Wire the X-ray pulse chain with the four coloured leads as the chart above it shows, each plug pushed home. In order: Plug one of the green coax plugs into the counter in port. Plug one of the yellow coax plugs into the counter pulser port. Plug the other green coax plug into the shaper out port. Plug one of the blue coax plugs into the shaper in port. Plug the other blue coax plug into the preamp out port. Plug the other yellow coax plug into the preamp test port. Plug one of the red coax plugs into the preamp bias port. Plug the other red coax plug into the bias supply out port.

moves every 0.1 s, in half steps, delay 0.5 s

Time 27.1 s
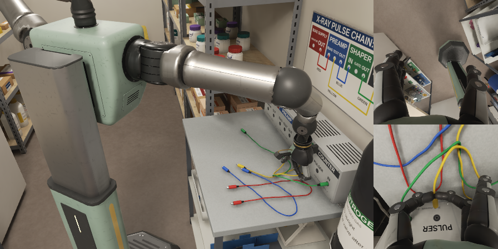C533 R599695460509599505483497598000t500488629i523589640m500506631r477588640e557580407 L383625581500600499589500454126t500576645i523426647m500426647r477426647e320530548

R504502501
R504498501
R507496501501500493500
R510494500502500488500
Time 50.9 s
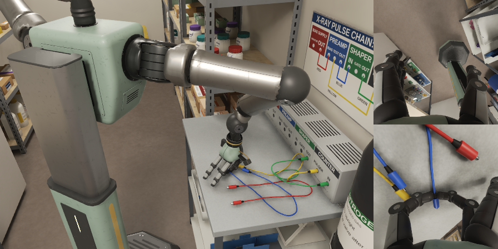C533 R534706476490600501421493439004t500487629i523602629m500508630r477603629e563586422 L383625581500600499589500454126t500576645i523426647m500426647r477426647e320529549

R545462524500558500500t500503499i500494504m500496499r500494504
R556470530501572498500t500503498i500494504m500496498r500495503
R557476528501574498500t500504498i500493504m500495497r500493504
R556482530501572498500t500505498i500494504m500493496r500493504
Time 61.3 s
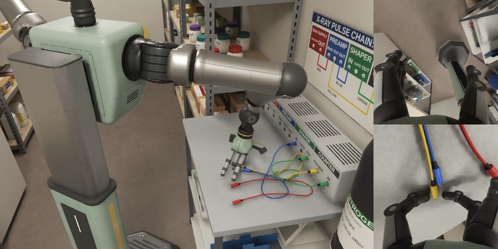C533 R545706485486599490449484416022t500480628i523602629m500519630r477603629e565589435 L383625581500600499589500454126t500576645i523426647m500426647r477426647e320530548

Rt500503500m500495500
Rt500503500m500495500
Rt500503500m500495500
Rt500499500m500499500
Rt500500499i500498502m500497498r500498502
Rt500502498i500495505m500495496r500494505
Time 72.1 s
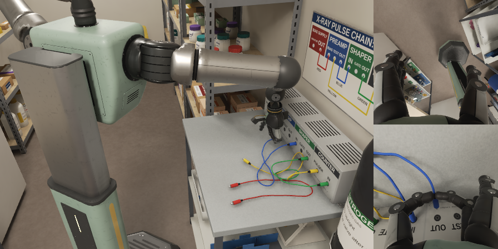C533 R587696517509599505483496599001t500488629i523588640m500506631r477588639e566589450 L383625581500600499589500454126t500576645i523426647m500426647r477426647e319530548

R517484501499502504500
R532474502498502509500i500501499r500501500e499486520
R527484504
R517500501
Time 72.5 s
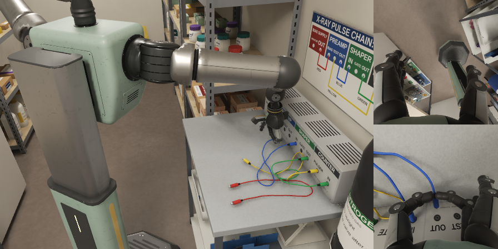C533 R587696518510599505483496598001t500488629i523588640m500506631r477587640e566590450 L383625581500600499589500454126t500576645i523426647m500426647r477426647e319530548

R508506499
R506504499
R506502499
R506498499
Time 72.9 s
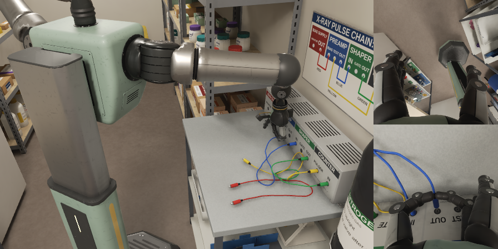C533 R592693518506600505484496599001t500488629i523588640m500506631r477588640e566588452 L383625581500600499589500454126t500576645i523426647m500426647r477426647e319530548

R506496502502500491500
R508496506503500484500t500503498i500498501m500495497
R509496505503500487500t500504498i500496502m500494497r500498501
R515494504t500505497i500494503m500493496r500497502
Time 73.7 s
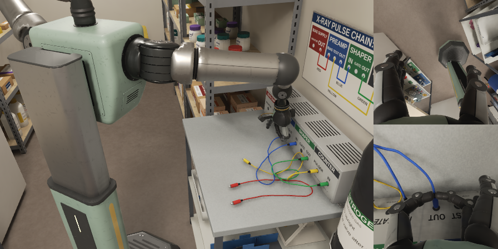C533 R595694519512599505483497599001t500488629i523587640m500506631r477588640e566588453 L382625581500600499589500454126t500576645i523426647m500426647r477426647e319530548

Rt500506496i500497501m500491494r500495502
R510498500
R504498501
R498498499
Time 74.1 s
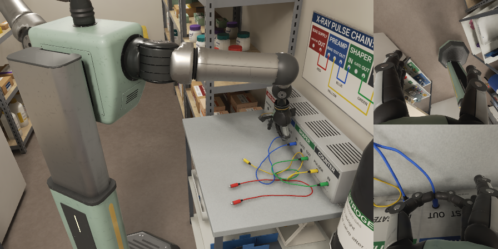C533 R596694519513599505483497599001t500488629i523581644m500506631r477583643e565588453 L382625581500600499589500454126t500576645i523426647m500426647r477426647e319529548

R496500499
R491500498
hold
hold
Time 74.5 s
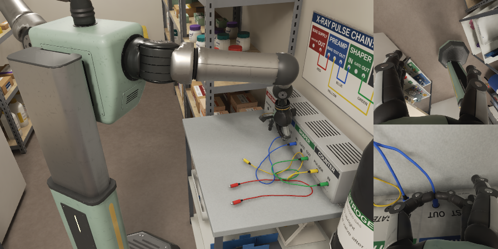C533 R596694519513599506483497599001t500488629i523577645m500506631r477578645e566588453 L382625581500600499589500454126t500576645i523426647m500426647r477426647e319529548

hold
Rt500505497i500503499m500493495r500502499
Rt500499499i500512494m500501498r500512494
R496498499t500493500i500515492m500510499r500516491
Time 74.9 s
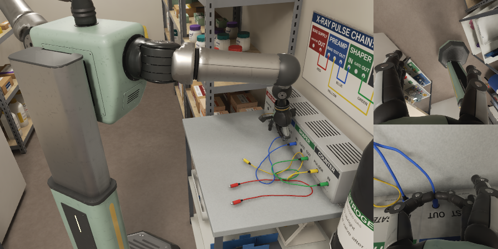C533 R596694519514599506484496599000t500488629i523577645m500506631r477578645e566588452 L383625581500600499589500454126t500576645i523426647m500426647r477426647e320530548

Rt500491501i500518489m500513500r500519488
Rt500492501i500516489r500515489
R498498499t500495500r500510492
hold
Ri500502498
hold
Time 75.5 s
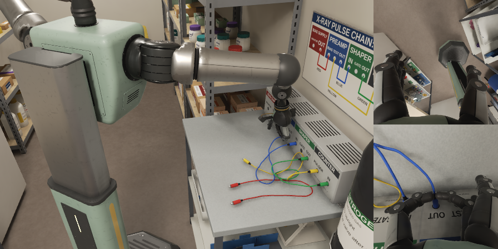C533 R596694519513599506483496599003t500487629i523587641m500508630r477587640e566588452 L383625581500600499589500454126t500576645i523426647m500426647r477426647e319530548

hold
Ri500502498
Ri500503497
hold
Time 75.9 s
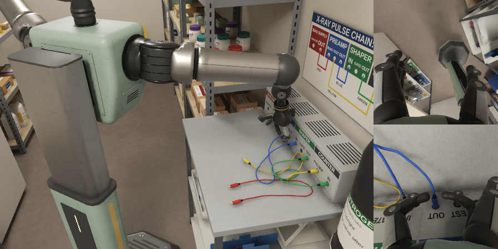C533 R595694519513599506483496599022t500479629i523601631m500519631r477602629e566588453 L383625581500600499589500454126t500576645i523426647m500426647r477426647e319530548

hold
R494488498
R485472496
R469458490500496500500
R450448483500486500500
R443454475499466502500
R449474464500442503500
R454492458500428503500
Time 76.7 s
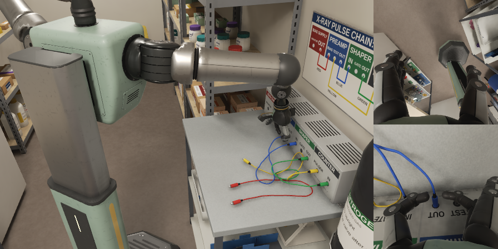C533 R595692519513599506484496599023t500479629i523601631m500519631r477602629e566588452 L383625581500600499589500454126t500576645i523426647m500426647r477426647e319530548

R458498456499424504500
R457498458499422504500
R457498458499420504500
R458498456497420503500
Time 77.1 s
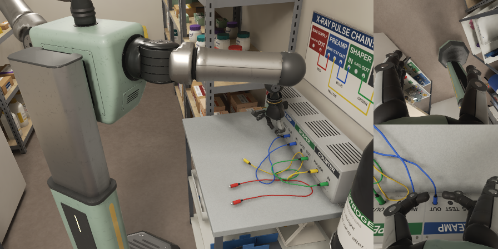C533 R583683514511599509459496591023t500479629i523601631m500519631r477602629e566583440 L383625581500600499589500454126t500576645i523426647m500426647r477426647e319530548

R458500456497422503500
R457506458497424503500
R459516459497422503500
R460524457497422503500
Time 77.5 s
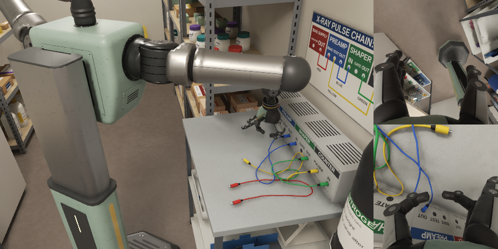C533 R575683506503599512420495559023t500479629i523601631m500519631r477602629e565582431 L383625581500600499589500454126t500576645i523426647m500426647r477426647e319530548

R460530457497422500500
R465528461497432500500e503498503
R473522470497446500500
R484510485500468500500
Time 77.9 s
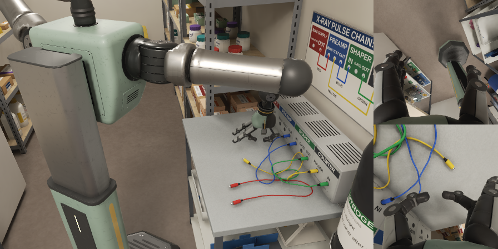C533 R566684497495599510400494505023t500479629i523601631m500519631r477602629e564582424 L383625581500600499589500454126t500576645i523426647m500426647r477426647e320529548

hold
R497500497500498500500
hold
hold
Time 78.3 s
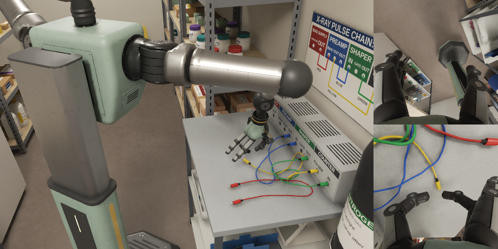C533 R558690488491600503412493453023t500479629i523601631m500519631r477602629e563582422 L383625581500600499589500454126t500576645i523426647m500426647r477426647e320530549

R500518497500498500500
R500538497500496500500
R500552497500496500500
R503556497500498500500
R501546496500498500500
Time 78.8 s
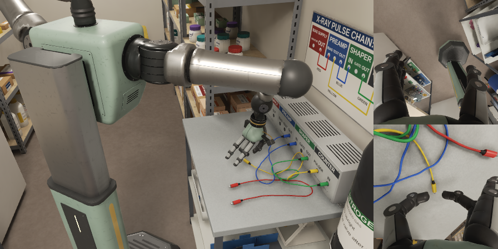C533 R557692487490600502417493444023t500479629i523601631m500519631r477602629e563582422 L383625581500600499589500454126t500576645i523426647m500426647r477426647e320530548

R500530497
R498512499
hold
R497500497t500500501
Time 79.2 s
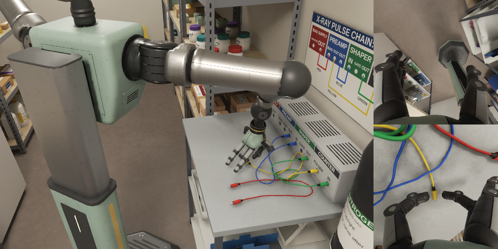C533 R557702487490599501419493442023t500479629i523601631m500519631r477602629e564585427 L383625581500600499589500454126t500576645i523426647m500426647r477426647e320530548

hold
Rt500501501i500502498m500498500
R496498502t500504501m500495500
R495496503m500495500
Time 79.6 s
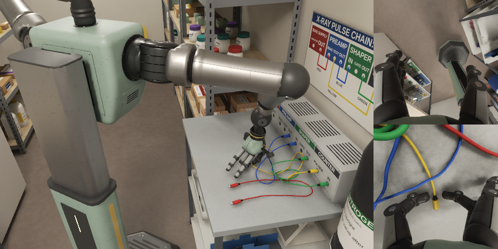C533 R557706487490600502419493442022t500479628i523601631m500519631r477602629e564586429 L383625581500600499589500454126t500576645i523426647m500426647r477426647e320530548

R495498503t500504501m500495500
Rt500503500m500495499
R498498499t500503500m500495500
Rt500503500m500495500
Rt500504500m500495500
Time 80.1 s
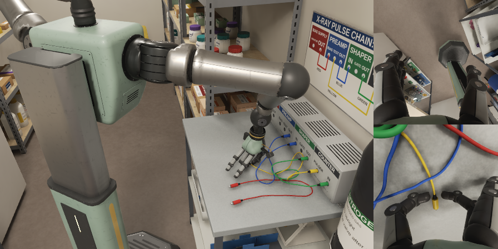C533 R557706487490600501419493442016t500482629i523600632m500516631r477602629e564586429 L383625581500600499589500454126t500576645i523426647m500426647r477426647e320530548

Rt500504500m500495500
Rt500504500m500495500
Rt500500499i500502498m500497498r500499501
Rt500504498i500499500m500493496r500497503
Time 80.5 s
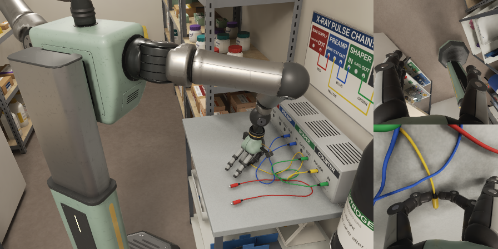C533 R557706487490600501419493442009t500485629i523600632m500511631r477602629e564586429 L383625581500600499589500454126t500576645i523426647m500426647r477426647e320530548

R498496499t500505497i500496503m500491495r500494505
R498484499t500506497i500494505r500494505
R500468500500502500500i500495504r500494505
R502448504500508500500i500497502m500492495r500494505
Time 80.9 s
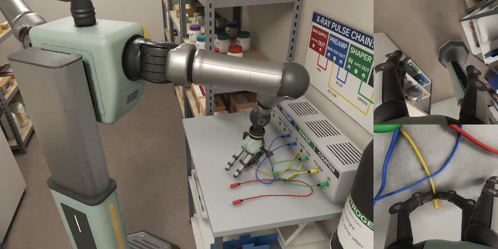C533 R557706487490600501419493442003t500487630i523600632m500508632r477602629e564586429 L383625581500600499589500454126t500576645i523426647m500426647r477426647e320530548

R504436511500518500500i500497502r500493505
R512446530501542498500r500493504
R521464548501566498500i500497502m500491495r500493504
R524474556500578500500r500493504
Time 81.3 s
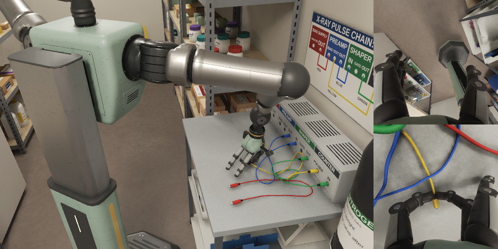C533 R557702488490599502419493442001t500488629i523592638m500506631r477596634e564585428 L383625581500600499589500454126t500576645i523426647m500426647r477426647e320530548

R526478557500580500500r500493504
R527484555501580498500r500493504e506498533
R527490553501578496500e507496542
R526494554501580496500t500506496r500496502e507502549
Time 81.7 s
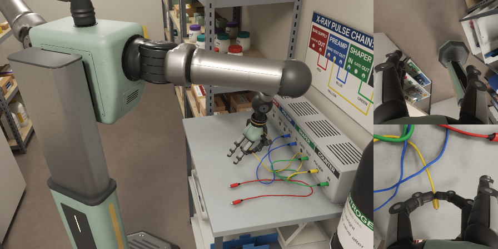C533 R559692492491600504408494462001t500488629i523590640m500506631r477589639e564583425 L383625581500600499589500454126t500576645i523426647m500426647r477426647e320530548

R526498554500578497500
R527500555501580498500
R527500555500580497500
R526500554500580497500t500504498i500501499m500494497r500501499
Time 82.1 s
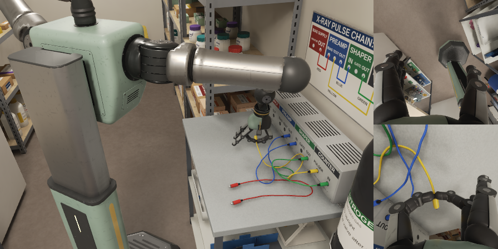C533 R565688505496599509402494521001t500488629i523587641m500506631r477581644e565583431 L383625581500600499589500454126t500576645i523426647m500426647r477426647e320529549

R527502553500578497500i500503498r500505497
R536514545500564497500i500504497r500507496
R541528536500546497500i500502498r500507496
R539532521500526497500i500502499r500505497
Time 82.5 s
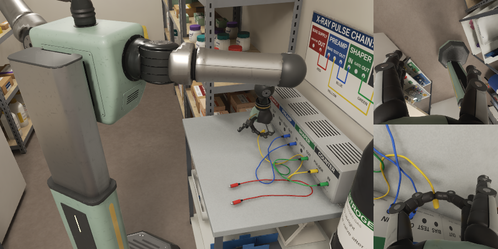C533 R571688517503599510431495572000t500488629i523587641m500506631r477579645e566584442 L383625581500600499589500454126t500576645i523426647m500426647r477426647e319530548

R532528508i500499500r500504498
R518516499
R507506498i500501499
Ri500499500
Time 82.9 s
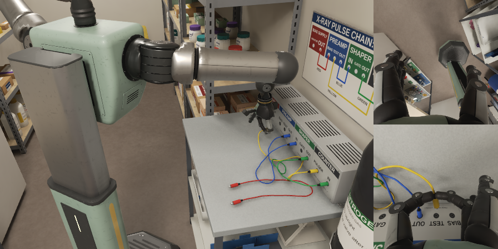C533 R580692529509599505480497598001t500488629i523590639m500506631r477584642e565589459 L383625581500600499589500454126t500576645i523426647m500426647r477426647e319530548

hold
hold
hold
R508492499500500503500
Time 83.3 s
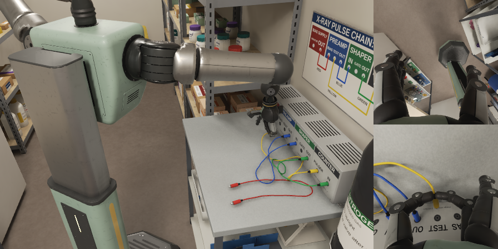C533 R585696530510599505484497599001t500488629i523589639m500506631r477588640e564591462 L383625581500600499589500454126t500576645i523426647m500426647r477426647e319530548

R516484500501500506500
R520480501501500506500
R520480501499500504500
R517490501
R512502502
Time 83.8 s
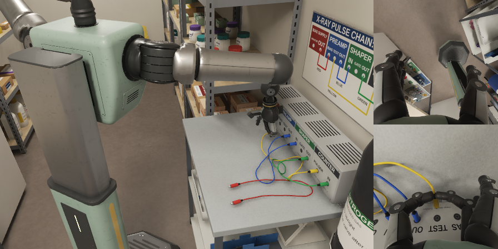C533 R585696530510599505483497599001t500488629i523588640m500506631r477588640e564592462 L383625581500600499589500454126t500576645i523426647m500426647r477426647e319530548

R510506500
R508504499
R506502499
R504500501
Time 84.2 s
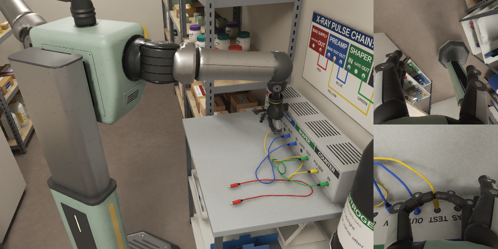C533 R590693530506600505483496599001t500488629i523588640m500506631r477588640e564590463 L383625581500600499589500454126t500576645i523426647m500426647r477426647e319530548

R506496502502500491500
R507496503503500484500e503490497
R510496503e500492503
R515494504
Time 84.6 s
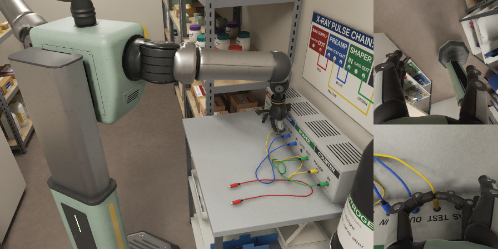C533 R592694531506600504483497599001t500488629i523588640m500506631r477588640e563591465 L383625581500600499589500454126t500576645i523426647m500426647r477426647e319530548

R516494505
R518492507503502497500
R517492504
R514494499501500498500
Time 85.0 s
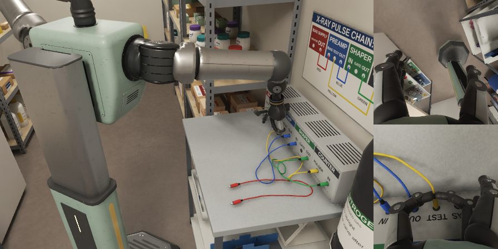C533 R592694531512599505483497598001t500488630i523588640m500506631r477588640e564590465 L382625581500600499589500454126t500576645i523426647m500426647r477426647e319530548

hold
R510496500
R504498501
R498498499i500499501r500499501
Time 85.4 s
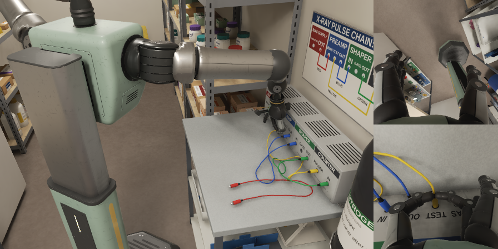C533 R594694532513599505484497599001t500487630i523588640m500506631r477588640e563590465 L382625581500600499589500454126t500576645i523426647m500426647r477426647e319530548

R496498499
R493498497i500500501
R493498497
hold
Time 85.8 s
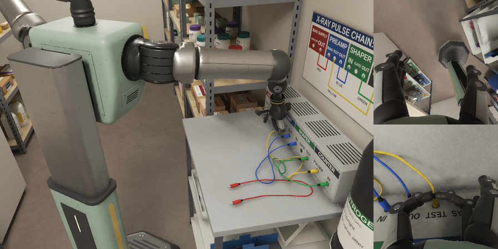C533 R594694532513599505483497599001t500487630i523588640m500506631r477588640e564590465 L382625581500600499589500454126t500576645i523426647m500426647r477426647e319530548

Rt500505497m500493496r500499500
Rm500492495r500498501
Rt500505497r500498501
Rt500502498i500504497m500497497r500503498
